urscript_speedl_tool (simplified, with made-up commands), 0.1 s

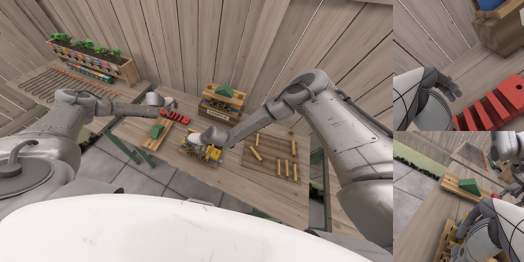R -24 694 331, -5 99 -10, -82 2 58, 6, tips 17 34 122, 19 67 124, 7 47 76, -11 45 68. L -173 709 644, 2 100 3, -46 4 -89, 68, tips 12 -9 134, 25 -94 135, 7 -93 135, -11 -43 72. Base. Camera 769, 0 83 55, 100 0 0

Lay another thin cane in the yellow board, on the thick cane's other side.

right: speedl(in_tool([0.000, 0.000, 0.000, 0.00, 0.00, 0.00]), a=5)
right: rq_move(239)
right: set_thumb([0.000, 0.000, 0.000])
right: set_index([0.000, 0.000, 0.000])
right: set_middle([0.000, 0.000, 0.000])
right: set_ring([0.000, -0.003, 0.011])
left: speedl(in_tool([0.000, 0.000, 0.000, 0.00, 0.00, 0.00]), a=5)
left: rq_move(87)
left: set_thumb([0.000, 0.000, 0.000])
left: set_index([0.000, 0.000, 0.000])
left: set_middle([0.000, 0.000, 0.000])
left: set_ring([0.000, 0.000, 0.000])
set_base([0.000, 0.000, 0.00])
